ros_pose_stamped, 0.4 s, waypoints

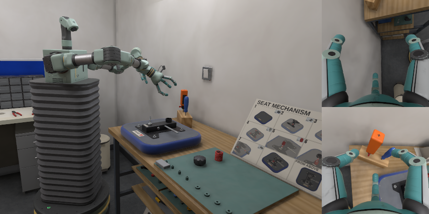R 717 12 238, 79 14 -60, 12 -99 -8, 85, tips 0 -51 146, 43 25 147, -43 25 147. L 536 306 266, 50 -31 -81, -50 -86 1, 142, tips 0 82 147, 71 -41 147, -71 -41 147. Base. Camera 768 -1505 479, -7 97 -24, 100 8 3
right_pose: {position: {x: 0.7169, y: 0.0124, z: 0.2378}, orientation: {x: -0.894, y: -0.036, z: -0.442, w: 0.063}}
right_gripper: {position: 0.0846}
right_thumb: {thumb_x: 0.0000, thumb_y: -0.0506, thumb_z: 0.1464}
right_index: {index_x: 0.0432, index_y: 0.0251, index_z: 0.1465}
right_middle: {middle_x: -0.0435, middle_y: 0.0253, middle_z: 0.1466}
left_pose: {position: {x: 0.5357, y: 0.3059, z: 0.2658}, orientation: {x: 0.919, y: -0.247, z: 0.296, w: 0.087}}
left_gripper: {position: 0.1421}
left_thumb: {thumb_x: 0.0000, thumb_y: 0.0820, thumb_z: 0.1466}
left_index: {index_x: 0.0711, index_y: -0.0410, index_z: 0.1465}
left_middle: {middle_x: -0.0711, middle_y: -0.0410, middle_z: 0.1465}
base: {forward: 0.0000, left: 0.0000, turn_left: 0.000}

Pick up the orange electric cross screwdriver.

right_pose: {position: {x: 0.7394, y: 0.0171, z: 0.2210}, orientation: {x: -0.881, y: -0.066, z: -0.468, w: 0.034}}
right_thumb: {thumb_x: 0.0000, thumb_y: -0.0500, thumb_z: 0.1468}
right_index: {index_x: 0.0441, index_y: 0.0248, index_z: 0.1464}
right_middle: {middle_x: -0.0435, middle_y: 0.0257, middle_z: 0.1464}
left_pose: {position: {x: 0.5356, y: 0.3057, z: 0.2659}, orientation: {x: 0.919, y: -0.247, z: 0.296, w: 0.086}}
base: {forward: 0.0000, left: 0.0008, turn_left: 0.000}
